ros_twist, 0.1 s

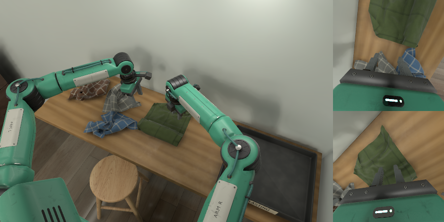R 707 38 73, 8 1 -100, -44 -90 -4, 31. L 692 238 100, 5 -16 -99, -99 -10 -3, 57. Base. Camera 133 -191 927, 53 26 -80, 44 -90 0

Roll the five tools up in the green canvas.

right_twist: {linear: {x: -0.047, y: 0.050, z: -0.026}, angular: {x: -0.04, y: 0.12, z: 0.69}}
right_gripper: {position: 0.031}
left_twist: {linear: {x: -0.049, y: 0.039, z: -0.001}, angular: {x: 0.02, y: 0.05, z: -0.07}}
left_gripper: {position: 0.061}
cmd_vel: {linear: {x: 0.000, y: 0.000}, angular: {z: 0.00}}
